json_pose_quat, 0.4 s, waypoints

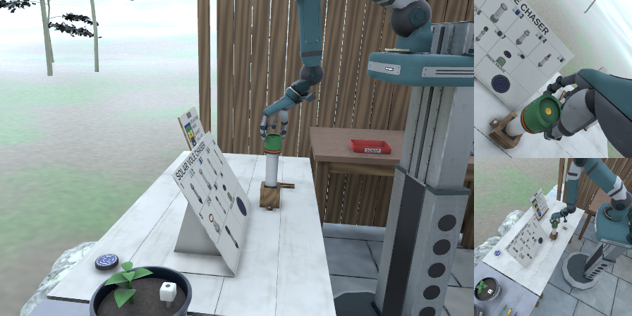R 456 -36 251, 0 0 -100, 99 -13 0, 26, tips -2 19 125, 33 76 126, 6 44 70. Base. Camera 674 1133 561, -8 -95 -31, -100 8 1
{"arm": {"position": [0.456, -0.036, 0.251], "rotation": [0.000, -0.752, -0.659, -0.001], "gripper": 0.026, "thumb": [-0.002, 0.019, 0.125], "index": [0.033, 0.076, 0.126], "middle": [0.006, 0.044, 0.070]}, "base": [0.000, 0.000, 0.000]}

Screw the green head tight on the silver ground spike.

{"arm": {"position": [0.455, -0.037, 0.251], "rotation": [0.001, -0.752, -0.659, -0.002], "gripper": 0.019, "thumb": [0.019, 0.024, 0.123], "index": [0.016, 0.071, 0.124]}}
